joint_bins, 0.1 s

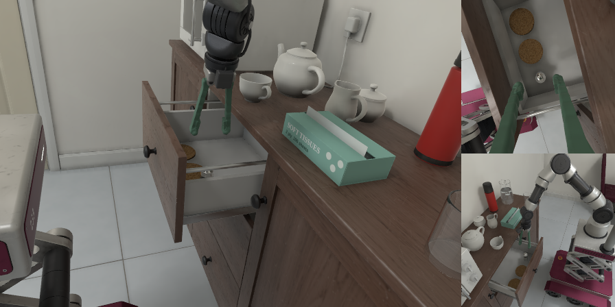R joints -2 44 27 110 -20 24 -46, 497 239 776, 2 21 -98, 100 -9 1, 60. Torso joints 117. Camera 242 -422 1117, 37 78 -50, 92 -37 12

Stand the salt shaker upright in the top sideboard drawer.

131 121 133 128 131 136 127 159 128
